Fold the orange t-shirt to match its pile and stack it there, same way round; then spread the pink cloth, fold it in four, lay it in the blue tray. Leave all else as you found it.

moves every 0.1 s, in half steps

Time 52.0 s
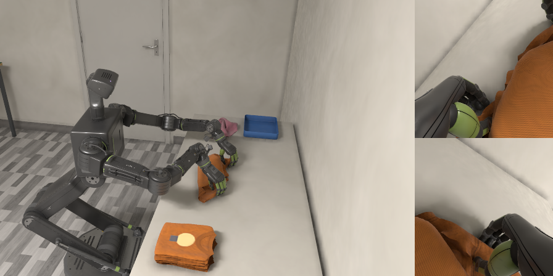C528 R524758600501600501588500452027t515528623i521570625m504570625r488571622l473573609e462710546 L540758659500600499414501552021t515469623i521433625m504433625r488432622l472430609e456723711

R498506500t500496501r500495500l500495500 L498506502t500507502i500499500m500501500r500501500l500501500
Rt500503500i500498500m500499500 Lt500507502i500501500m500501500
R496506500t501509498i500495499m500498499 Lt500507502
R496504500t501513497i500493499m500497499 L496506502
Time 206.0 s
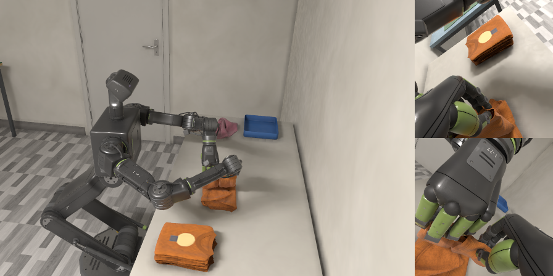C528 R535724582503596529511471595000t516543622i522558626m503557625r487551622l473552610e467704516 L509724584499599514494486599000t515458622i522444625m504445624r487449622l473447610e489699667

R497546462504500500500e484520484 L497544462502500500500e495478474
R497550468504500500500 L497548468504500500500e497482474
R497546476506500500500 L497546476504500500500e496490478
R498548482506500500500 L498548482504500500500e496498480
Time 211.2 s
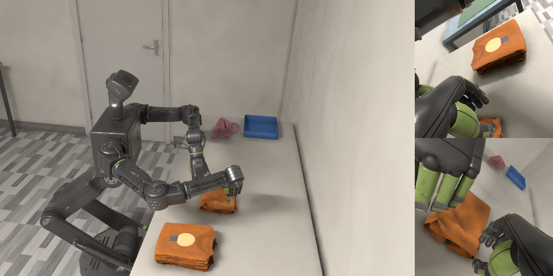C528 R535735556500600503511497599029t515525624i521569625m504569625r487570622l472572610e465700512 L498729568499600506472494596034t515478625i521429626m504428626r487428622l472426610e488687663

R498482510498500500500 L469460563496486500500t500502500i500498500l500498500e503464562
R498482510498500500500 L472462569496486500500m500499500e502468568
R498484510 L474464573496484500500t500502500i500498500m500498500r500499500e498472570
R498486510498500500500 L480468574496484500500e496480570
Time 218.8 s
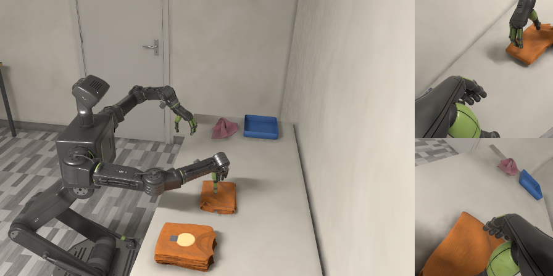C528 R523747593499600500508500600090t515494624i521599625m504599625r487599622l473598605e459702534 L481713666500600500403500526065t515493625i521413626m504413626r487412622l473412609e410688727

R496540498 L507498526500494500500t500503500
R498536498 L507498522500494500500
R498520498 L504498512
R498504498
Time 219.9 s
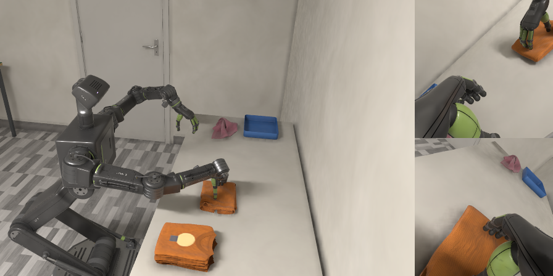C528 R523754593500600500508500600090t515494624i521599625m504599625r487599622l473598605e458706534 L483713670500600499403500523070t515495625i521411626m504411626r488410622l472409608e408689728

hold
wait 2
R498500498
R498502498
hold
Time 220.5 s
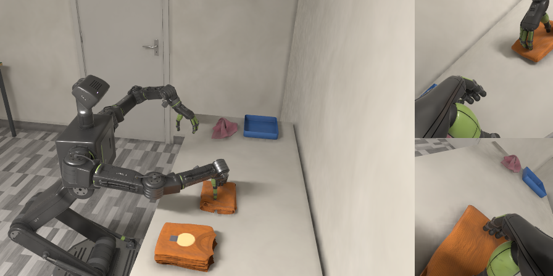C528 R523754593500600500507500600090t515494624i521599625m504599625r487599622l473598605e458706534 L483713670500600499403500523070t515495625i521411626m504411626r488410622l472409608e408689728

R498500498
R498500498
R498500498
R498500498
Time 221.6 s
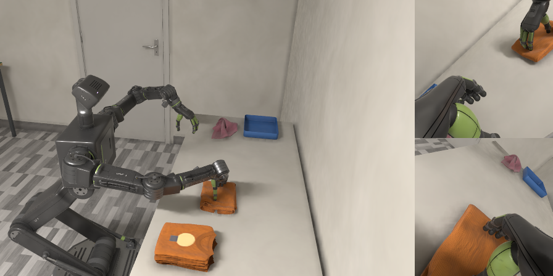C528 R523755593500600500507500600090t515494624i521599625m505599625r487599622l473598605e458707534 L483713670500600499403500523070t515495625i521411626m504411626r488410622l472409608e408689728

hold
R498500498m499500500
Ri499500501m499500501
R498500498
hold
R498500498i500499500
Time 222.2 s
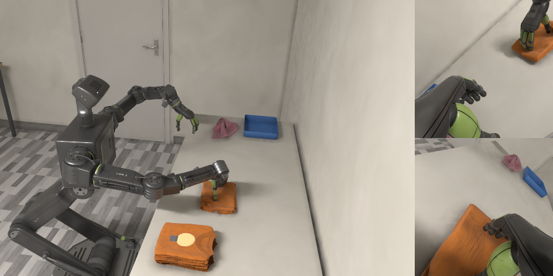C528 R523756593500600500507500600090t515494624i520600626m504600626r487600622l473599605e458707534 L483713670500600499403500523070t515495625i521411626m504411626r488410622l472409608e408689728

hold
Ri500499499
hold
Rm500500499
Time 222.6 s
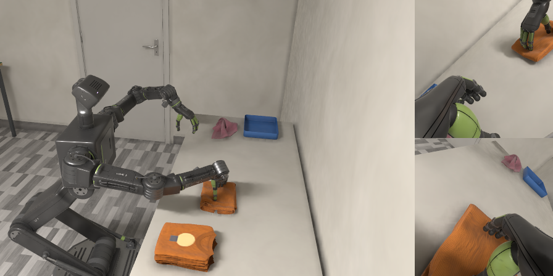C528 R523756593500600500507500600089t515494624i521599625m504599626r487600622l473599605e458707534 L483713670500600499403500523070t515495625i521411626m504411626r488410622l472409608e408689728

hold
R494500498500504498500
R490500498500508498500i501500500
R484500496500512500500m501500500
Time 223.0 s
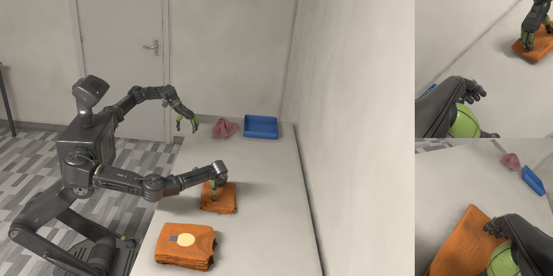C528 R522756593500600500510500599090t515494624i521599625m504599625r487600622l473599605e457708531 L483713670500600499403500523070t515495625i521411626m504411626r488410622l472409608e408689728

R482500496500516500500
R480500497500518500500
R478502497500518500500
R478502497500520500500
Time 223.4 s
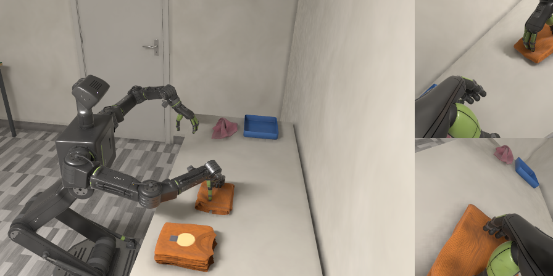C528 R518756592501600500523500597090t515494624i521599625m504600625r487600622l473599605e455709523 L483713670500600499403500523070t515495625i521411626m504411626r488410622l472409608e408689728

R478500497500520502500t501500501
R478500495500520502500i500500501
R478500495500520500500m500499501
R476502495500520500500
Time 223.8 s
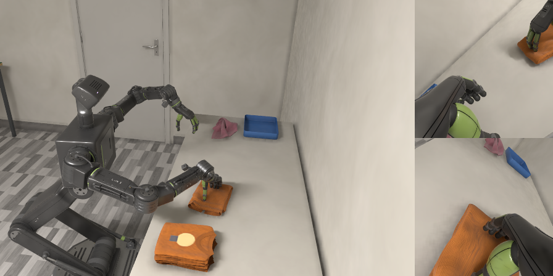C528 R514756592500600500538500592091t515494625i521600626m504600625r487600622l473599605e453709516 L483713670500600499403500523070t515495625i521411626m504411626r488410622l472409608e408689728

R476502497500520500500t501502500i500497500m500498500r500494500l500496502
R478500497500520500500t500509502i500494501m500496500
R482500496500518500500t501517502i500490501m500494500
R484502496500516500500t501516502i500490501m500494500
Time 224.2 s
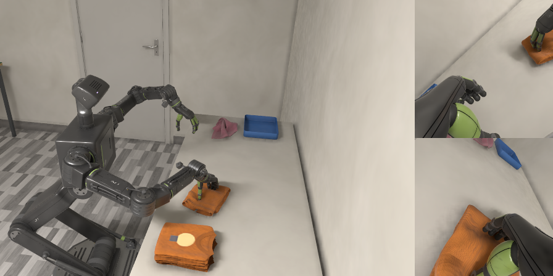C528 R509756592501600500551499586079t514502626i521595626m504597625r487594622l473595607e451709511 L483713670500600499403500523070t515495625i521411626m504411626r488410622l472409608e408689728

R484502496500514502500t501508501i500495501m500497500r500499500
R488502496498510502500t501500499i500498500r500497500l500498501
R494502496498506500500t501495499i500500499
Rt501493499i500501499m500501500
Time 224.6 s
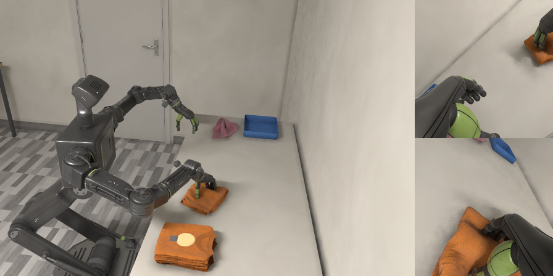C528 R507756591501600500558500581070t514508626i521592626m504594625r487592622l472593608e450708509 L483713670500600499403500523070t515495625i521411626m504411626r488410622l472409608e408689728

Rt501494499m499500500r500498500l500498501
Rt501495499r500498500
Rt500496499
Rt500497499
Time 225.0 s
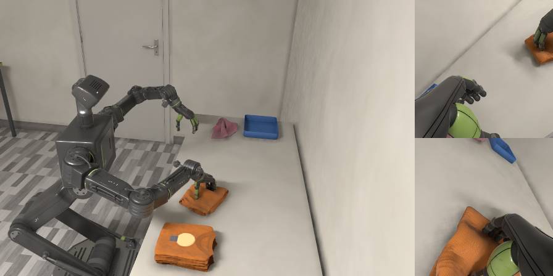C528 R507756591501600500558500581077t515502625i521593626m504594625r487590622l472591608e450708509 L483713670500600499403500523070t515495625i521411626m504411626r488410622l472409608e408689728

Ri500501500r500499500
Rt500498500r500498500l500499500
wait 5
R498500498
R490502496500504500500
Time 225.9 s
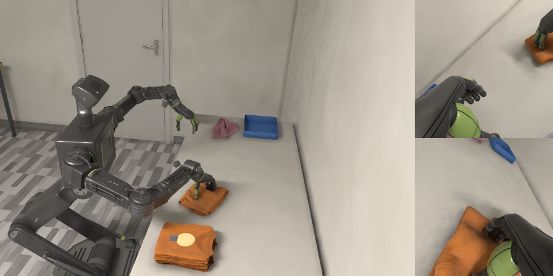C528 R507756591501600500558500581080t514499625i521594626m504594625r487589622l472590609e450708509 L483713670500600499403500523070t515495625i521411626m504411626r488410622l472409608e408689728

R484502496500510500500
R480500497500512502500
R478500497500512502500
R476502495498514500500
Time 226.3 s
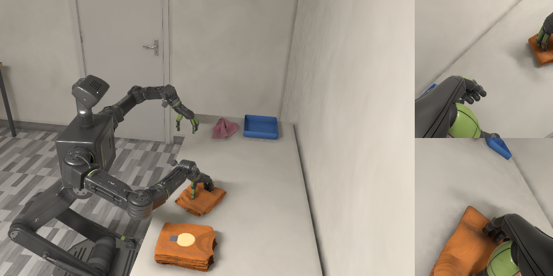C528 R504756591500600501564499577081t514498625i521594626m503594625r487589622l472590609e449708506 L483713670500600499403500523070t515495625i521411626m504411626r488410622l472409608e408689728

R476502495498516500500
R474502495500516502500
R472502495500516502500
R474502495498516502500
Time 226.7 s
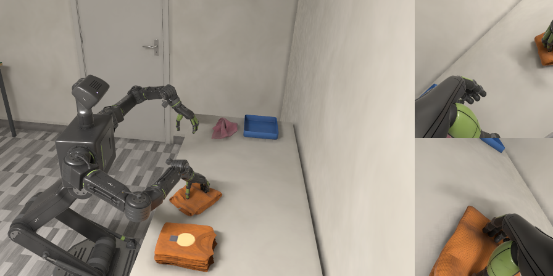C528 R498756590500600500573499568081t514498625i521594626m503594625r487589622l472590609e447709504 L483713670500600499403500523070t515495625i521411626m504411626r488410622l472409608e408689728

R474502495498516502500
R474502495500516500500
R474502495500514500500
R476502495498514502500
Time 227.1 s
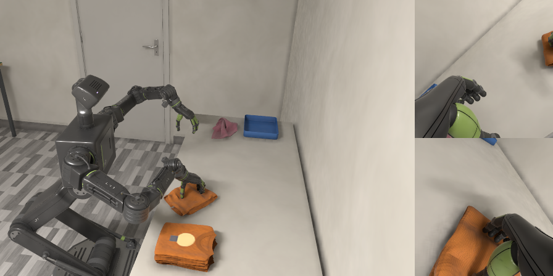C528 R492756590501600501581499559081t514499625i521594626m503594625r487589622l472590609e446710502 L483713670500600499403500523070t515495625i521411626m504411626r488410622l472409608e408689728

R480502495498514502500
R482502496498512502500
R484502496500508502500
hold
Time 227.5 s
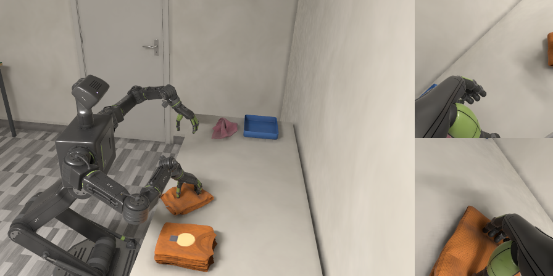C528 R489756589500600500586500552081t514499625i521595626m503594625r487589622l472590609e446710502 L483713670500600499403500523070t515495625i521411626m504411626r488410622l472409608e408689728

R496502496
hold
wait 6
R498502498498502500500
R494502496498506500500
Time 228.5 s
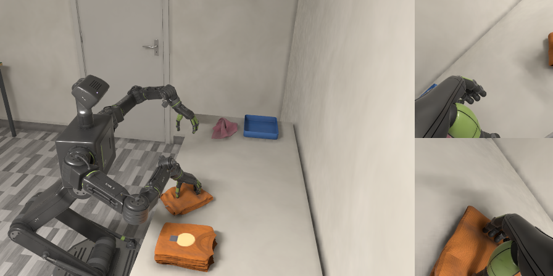C528 R488756589500600500586500551081t514498625i521595626m503594625r487589622l472590609e446710502 L483713670500600499403500523070t515495625i521411626m504411626r488410622l472409608e408689728

R490502496498510500500
R488502496498514502500
R486502496500516502500i500499500
R486502494500518500500
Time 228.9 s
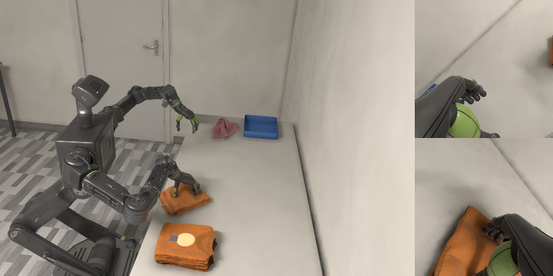C528 R486756589500600501591500541081t514499625i521594625m503594625r487589622l472590609e446711503 L483713670500600499403500523070t515495625i521411626m504411626r488410622l472409608e408689728

R484502494498518500500
R484502496498520502500
R484502498498520502500
R482502496498520502500
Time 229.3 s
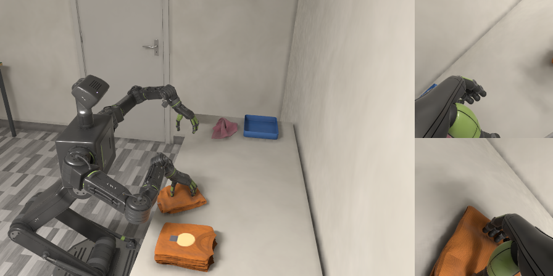C528 R483756589500600500596500527081t514499625i521594625m503594625r487589622l472590609e447712505 L483713670500600499403500523070t515495625i521411626m504411626r488410622l472409608e408689728

R482502494498522500500
R480502497498522500500
R480502497498520502500
R482502496500520502500
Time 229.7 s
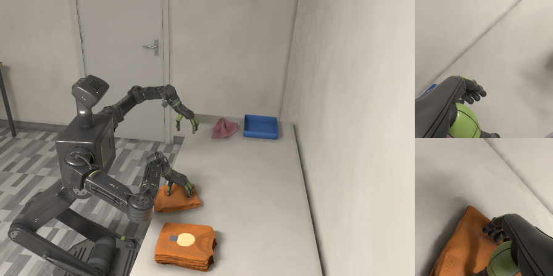C528 R479756588500600500599500512081t514499625i521594625m504594625r487589622l472590609e449714508 L483713670500600499403500523070t515495625i521411626m504411626r488410622l472409608e408689728

R482502496500520502500
R482502496498520502500
R482502496498520500500
R484502496498518500500
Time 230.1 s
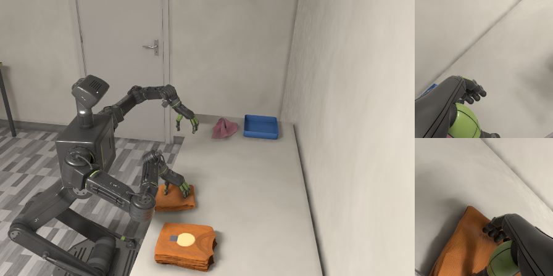C528 R476756588500600500600500499081t514499625i521594625m504594625r487589622l472590609e450715511 L483713670500600499403500523070t515495625i521411626m504411626r488410622l472409608e408689728

R484502496498516502500
R486502496500514502500
R488502498500512502500
R492502498
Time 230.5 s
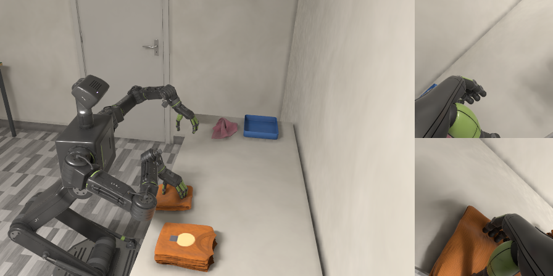C528 R473756588500600500599500487081t514499625i521594625m504594625r487589622l472590609e451717514 L483713670500600499403500523070t515495625i521411626m504411626r488410622l472409608e408689728

hold
hold
hold
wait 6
R496480498e508476504 L498498492496498498500t500502500i500499500m500499500r500499500l500499500
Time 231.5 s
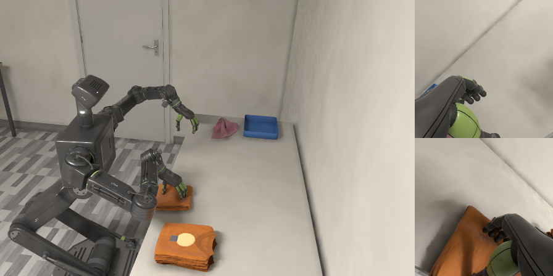C528 R473756588500600500599500487081t514499625i521594625m504594625r487589622l472590609e451717514 L483713670500600499403500523070t515495625i521411626m504411626r488410622l472409608e408689728

R496456498e514448504 L498496484492498496500t500503500i500498500m500497500r500497500l500498499
R498440500e516426504 L495496478490496496500
R500434498500500498500l500499501e512416500 L495496472488496496500t500502500i500498500l500499499
R500430494506498496500t501499499i500501500m501501500r500502500l500501500e502414484 L497496462488494494500
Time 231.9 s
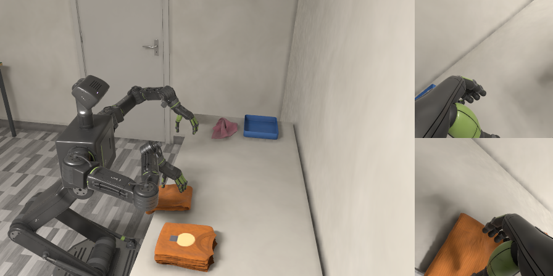C528 R473747588500600499599500487080t514498625i521594625m503594625r487588622l472590609e454702514 L483713667502600493402504520074t515498625i521409626m504408626r488408622l473409609e408689728

R500426490512496492500i500502500m501502500r500506500l500505498e489432472 L499494454488492492500t500501500i500498500m500499500r500499500e512490494
R504424482514496490500t500498500i500503500m500503500r500508500l500507497e483458462 L499492444490492494500
R507424474514496488500t500499500i500501500m500501500e477470455 L502490440490490494500t500501500r500499500l499495498
R511428468514496488500e471474449 L504492434488490494500
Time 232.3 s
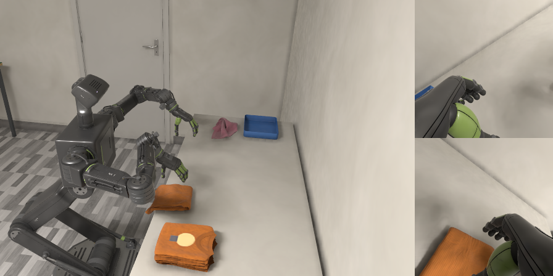C528 R474728585508599509599493490085t515497625i521596625m504596625r487596622l472597606e450691506 L483712654508598484401510513077t515499625i521407626m503407626r487407622l473409609e413687726

R513430464514496490500i501500500r500499500l500500501 L506488430488492494500t500501500m501499500r500499500
R515434462514496490500t500506501i500497500m500498500r500499500 L506484426490492494500
R517440460512496490500t500502500i500498500r500499500l500499500 L506488426492492494500t500501500i500499500m500499500r500499500
R515448462512496492500t500507501i500497501m500498500l500499500 L506488430492494494500
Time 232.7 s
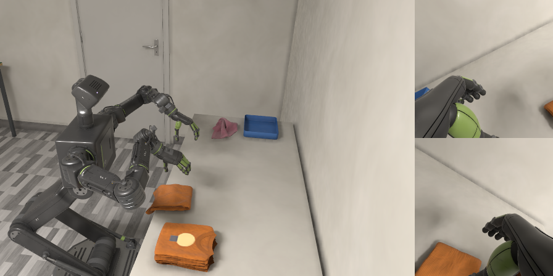C528 R478716578514597518599487491080t515500625i521594626m504595625r487596622l472596607e442688495 L485710640513597478401515506078t515500625i521407626m504407626r487406622l473408608e425684720

R513456468510496492500t500498500i500501500m500499500 L506488440494496496500
R507474480t500498500i500501500 L503492466496496498500
Rt500497499i500501499 L500496490498498498500l500497499
hold
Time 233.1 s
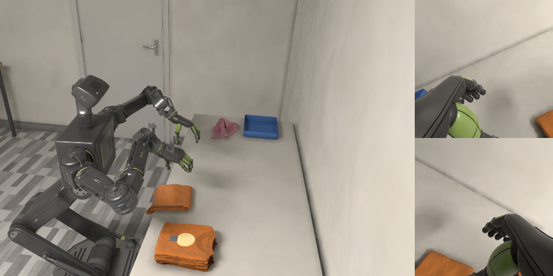C528 R480708572518595524598483493080t515499625i521594626m504594625r487595622l473592608e438688489 L487708630516595474402517502080t515501625i521406626m504406626r487406622l473407608e431683715

hold
hold
hold
hold
R498500500
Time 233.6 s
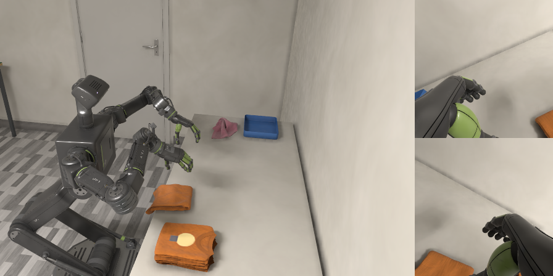C528 R480709573518596523598483493080t515499624i521594625m504594625r487595622l473592608e438688489 L487708630516595474402518502080t515501625i521406626m504406626r487406622l472405607e431683715

hold
hold
hold
B497500499
B487500497
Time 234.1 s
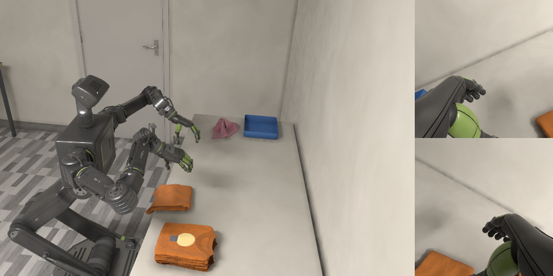C528 R480709573518596523598483493080t515499624i521594625m504594625r487595622l473592608e437688489 L487708630516595474402517503080t515501625i521406626m504406626r487406622l472405607e431683715

L494498500 B473501493
L488494500 B460501490
B449502487
B442502485
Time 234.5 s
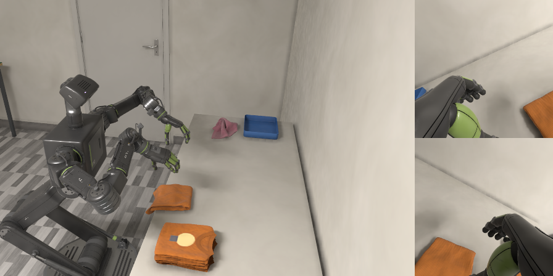C528 R467709571519596523598483491080t515499624i521594625m504594625r487595622l473592608e418687489 L474708628516595474402517505080t515501625i521406626m504406626r487406622l472405607e418683715

B440502484
B441502485
B445502486
B453501488
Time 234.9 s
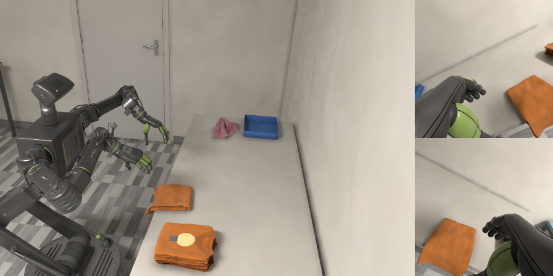C528 R435709568520595522597483485080t515499624i521594625m504594625r487595622l473592608e387688488 L446708625515595473402518510080t515501625i521406626m504406626r487406622l472405607e397683714

B464501490
B476501493
B490500497
hold
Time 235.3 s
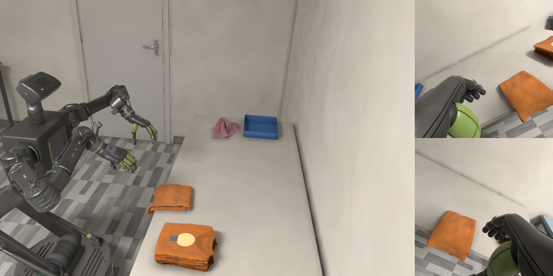C528 R423708567521595521597483483080t515499624i521594625m504594625r487595622l473592608e373688489 L434708624514595473402518512080t515501625i521406626m504406626r487406622l472405607e388683714

hold
hold
hold
R492494501
